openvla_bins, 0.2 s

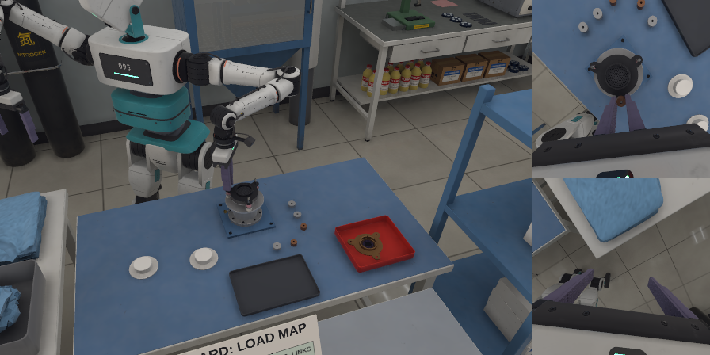R -876 -153 1515, 0 77 63, -94 -22 27, 128. L -128 23 1436, 0 77 64, -21 62 -76, 20. Base. Camera 1068, 0 -77 -63

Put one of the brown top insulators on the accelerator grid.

128 128 128 128 128 128 255 128 129 129 128 128 128 1 128 128 128
